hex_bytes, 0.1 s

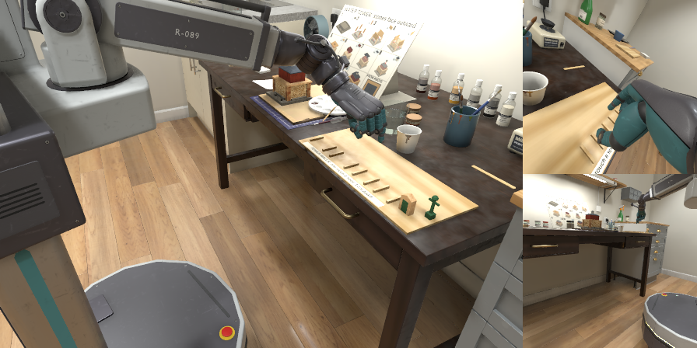R 247 404 784, 24 97 3, 70 -15 -70, 22, tips 15 19 122, 15 76 123, 6 37 87, -8 31 78, -19 32 70. Base. Camera 1267, -1 54 84, 100 2 0

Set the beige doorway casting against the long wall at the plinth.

73A93782D81C86F8D9C42800800800800800800800800800800800800800800800800800800
